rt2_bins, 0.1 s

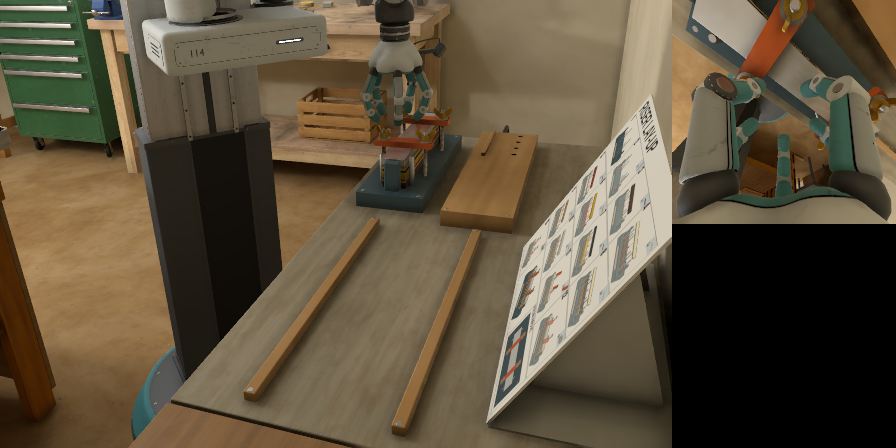R 231 332 96, 0 1 -100, 49 -87 -1, 72, tips 0 -47 148, 41 -13 147, 25 35 147, -25 34 147, -41 -13 147. Camera 1382 -329 491, -82 37 -44, 43 90 -5

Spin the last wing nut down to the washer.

0 121 125 128 128 128 128 144 128 130 128 128 128 128 128 128 128 128 128 128 128 128 128
